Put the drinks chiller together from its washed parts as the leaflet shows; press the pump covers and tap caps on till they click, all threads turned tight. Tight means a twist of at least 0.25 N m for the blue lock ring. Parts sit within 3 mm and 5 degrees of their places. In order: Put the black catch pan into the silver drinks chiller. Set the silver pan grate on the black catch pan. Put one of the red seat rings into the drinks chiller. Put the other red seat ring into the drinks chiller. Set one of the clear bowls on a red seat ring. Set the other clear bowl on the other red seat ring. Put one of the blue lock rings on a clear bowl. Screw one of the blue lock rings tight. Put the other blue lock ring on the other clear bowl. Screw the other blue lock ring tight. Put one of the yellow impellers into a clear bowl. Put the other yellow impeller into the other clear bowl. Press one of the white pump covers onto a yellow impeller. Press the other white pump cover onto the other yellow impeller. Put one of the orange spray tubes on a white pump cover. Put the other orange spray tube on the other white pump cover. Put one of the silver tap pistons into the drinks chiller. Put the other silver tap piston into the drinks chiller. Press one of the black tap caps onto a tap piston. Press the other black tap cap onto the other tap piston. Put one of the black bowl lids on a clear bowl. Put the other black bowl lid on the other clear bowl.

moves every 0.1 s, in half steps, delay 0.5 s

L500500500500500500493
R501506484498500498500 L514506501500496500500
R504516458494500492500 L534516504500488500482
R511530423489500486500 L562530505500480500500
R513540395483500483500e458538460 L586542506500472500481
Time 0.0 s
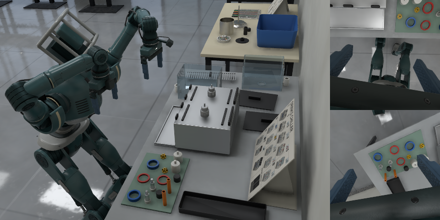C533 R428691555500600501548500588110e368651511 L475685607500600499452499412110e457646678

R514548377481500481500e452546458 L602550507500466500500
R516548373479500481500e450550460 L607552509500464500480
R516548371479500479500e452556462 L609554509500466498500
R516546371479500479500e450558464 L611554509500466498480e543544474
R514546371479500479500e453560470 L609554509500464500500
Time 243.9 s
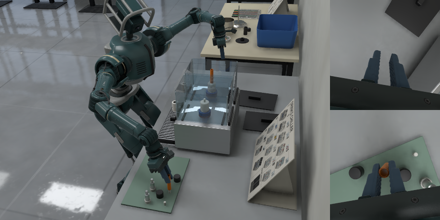C533 R487768526534593483455500411015e413705585 L569733732513599496498497400018e536692803

R542410579
R541412576500500500500e517456511
R543410578
R542410579
R542410579
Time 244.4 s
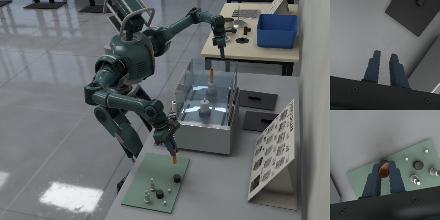C533 R495743542533593483455500411015e410696586 L569733732513599496498497400018e536692803

R543410578
R543410578
R542410579e545444530
R540414578
R542420579
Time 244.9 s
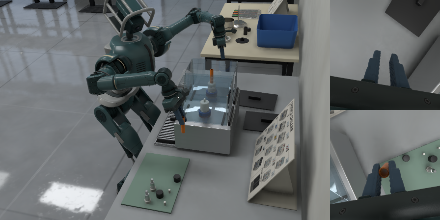C533 R506719563533593483455500411015e415685589 L569733732513599496498497400018e536692803

R545444579
R545472579
R540512578
R538544574
R536574570501500498500e522506505
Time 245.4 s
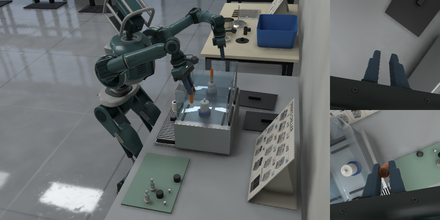C533 R516696584533593483455500411015e426672596 L569733732513599496498497400018e536692803

R533586565
R526578551
R518560535
R508532516
R502510504
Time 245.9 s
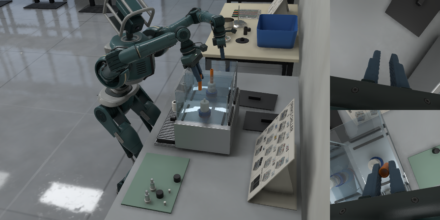C533 R527697604533593483455500411015e437666602 L569733732513599496498497400018e536692803

hold
hold
R500502500
R500504500
R500508500
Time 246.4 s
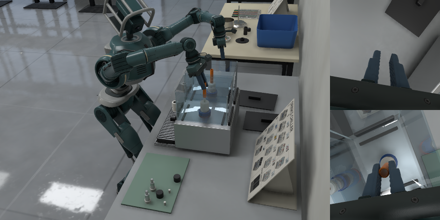C533 R532712614533593483455500411015e442669603 L569733732513599496498497400018e536692803

R501510498
R501512498
R500512500
R500512500
R500512500
R500512500
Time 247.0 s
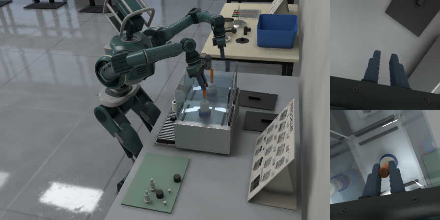C533 R532713614533593483455500411015e442669602 L569733732513599496498497400018e536692803

R500510500
R500510500
R500510500
R500512500
R500512500
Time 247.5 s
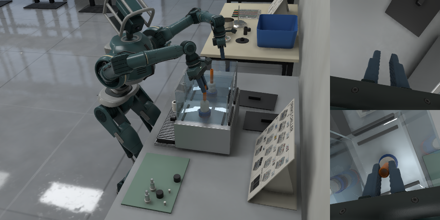C533 R532716614533593483455500411015e442670602 L569733732513599496498497400018e536692803

R500514500
R500518500
R500522500
R501502498500500500500
hold
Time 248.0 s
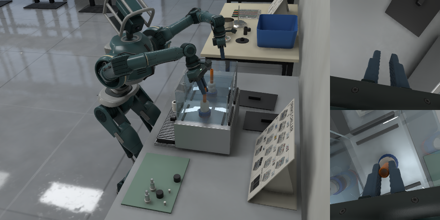C533 R532718614533593483455500411015e442671601 L569733732513599496498496400018e536692803

hold
R500502500500500500500
hold
hold
R500502500500500500525
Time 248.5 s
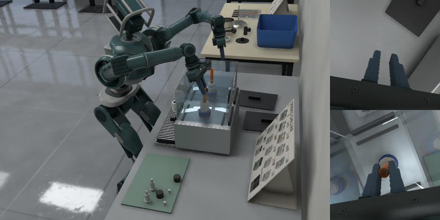C533 R532718614534592483455500411015e441671601 L569733733513599496498497400018e536692803

hold
hold
hold
hold
hold
R500472500
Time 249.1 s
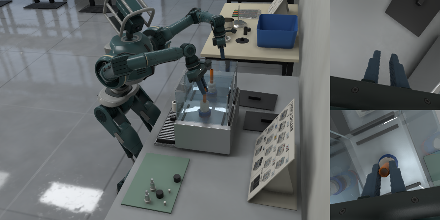C533 R532719614534593483455500411021e442672601 L569733732513599496498497400018e536692803

R500444500
R498422496500498500500
R490424487500496503500
R476442469500492503500
R460468448500488503497
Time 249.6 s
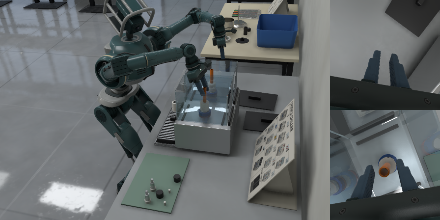C533 R532718614534593483454500411040e442672601 L569733732513599496498497400018e536692803

R440490424502482501500
R427504409502478501500e423530459
R420516401500476503500e420536462
R422526402500476503500
R427546406500478503500
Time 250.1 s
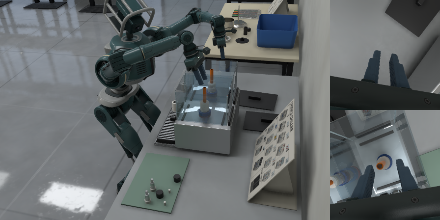C533 R529701610533593485459500409040e440668603 L569733733513599496498496400018e536692803

R432564412500478503496
R434576416499478504500
R434580419499480504500
R434580419500480503500
R434580416500480503500e458540495
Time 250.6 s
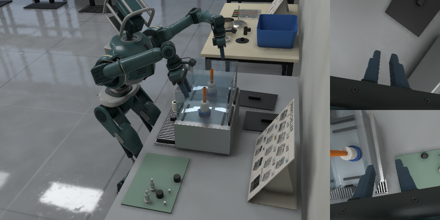C533 R511703588535593492476500403037e421676593 L569733733513599496498496400018e536692803

R435578418500480503500e466532498
R434576419500480503496
R434578419500480503500
R434580419499480502500
R437578425499480502500
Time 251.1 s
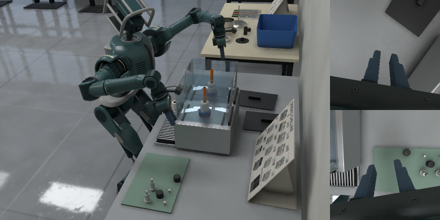C533 R492725563534594499497500400033e406691588 L569733732513599496498496400018e536692803

R444576432498484503500
R462572452499488502500
R480562474499492502500
R492536488
hold
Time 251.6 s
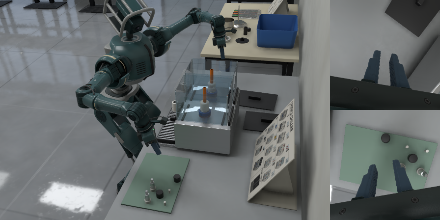C533 R475745541532595505515501401029e400699587 L569733732513599496498496400018e536692803

hold
hold
R503520500
R503540500
R503556500
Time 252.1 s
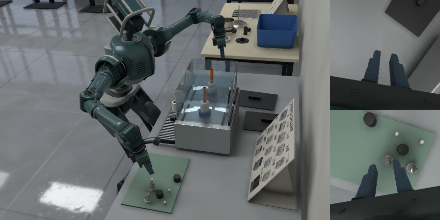C533 R468760532530595507523500403029e403704586 L569733732513599496498497400018e536692803

R501558498
R500550500
R498534499
R500518500
Re506494499
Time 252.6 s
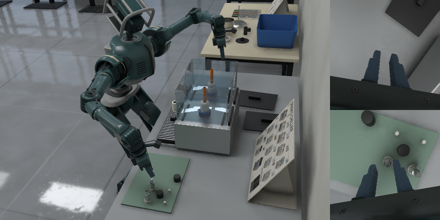C533 R468765532530595507523500403029e404705586 L569733732513599496498497400018e536692803

hold
R500498500500500500471
hold
hold
hold
